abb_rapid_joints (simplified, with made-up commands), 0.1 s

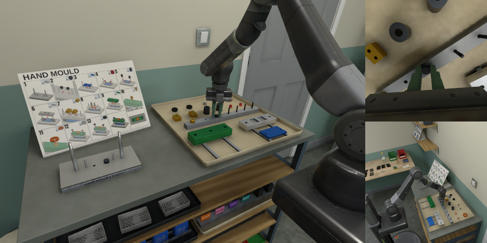R joints -7 55 77 0 48 36, 622 2 43, 0 0 -100, -49 -87 0, 17. Torso joints 539. Base. Camera -113 575 499, 77 -42 -48, -46 -89 3
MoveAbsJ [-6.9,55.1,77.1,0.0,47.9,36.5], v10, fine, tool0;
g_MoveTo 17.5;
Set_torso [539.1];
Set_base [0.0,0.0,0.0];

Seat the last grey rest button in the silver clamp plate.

MoveAbsJ [-6.9,55.1,77.3,0.1,47.7,36.4], v10, fine, tool0;
g_MoveTo 0.0;
Set_base [-0.1,0.0,0.0];
